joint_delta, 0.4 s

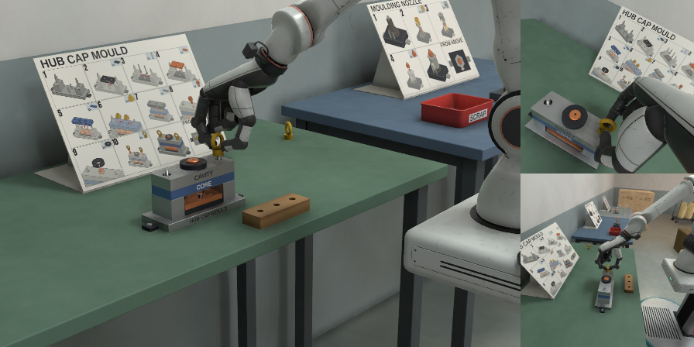R joints -16 6 122 4 16 7, 599 205 111, -1 23 -97, 100 4 0, 5, tips 25 47 155, 26 83 157, 9 64 89, -14 61 80, -31 60 72. Torso joints 489. Base. Camera -550 1365 608, 63 -71 -32, -75 -67 -1

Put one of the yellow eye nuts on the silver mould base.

R501503501505495497495t501507497i501494497m500500500r500500500l501500500 B500500500
